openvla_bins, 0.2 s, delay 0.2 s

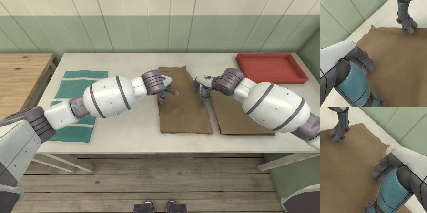R 217 -66 819, 0 53 85, -26 -82 52, 70, tips 21 13 153, 30 103 155, 6 103 154. L 23 -65 822, 0 53 85, -27 82 -51, 70, tips 21 -13 153, 30 -103 155, 6 -103 154. Base. Head 0 58. Camera 706, 0 -53 -85

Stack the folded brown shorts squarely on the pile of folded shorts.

128 128 128 128 128 128 151 128 128 128 128 128 128 128 128 128 128 128 128 128 128 127 151 128 128 128 128 128 128 128 128 128 128 128 128 128 128
